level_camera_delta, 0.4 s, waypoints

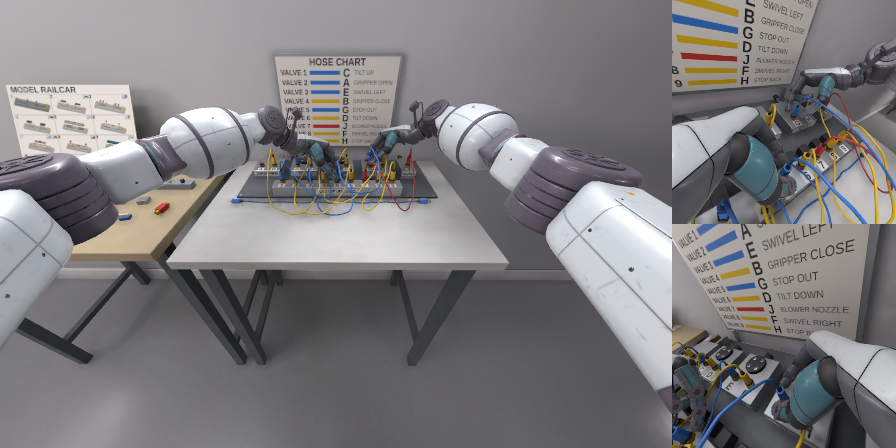R 132 350 794, -65 72 -24, -26 9 96, 12, tips 22 35 154, 23 80 155, 9 55 91. L 1 350 678, 61 71 -35, -37 -14 -92, 11, tips 22 -36 154, 23 -80 155, 9 -54 92. Base. Head 0 40. Camera 1272, 0 64 77, 100 0 0

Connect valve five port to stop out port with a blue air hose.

R513477502505500500499t500501500i500499500m500500502 L490485506500500500501t500500499i500500500m500500500 B500500500
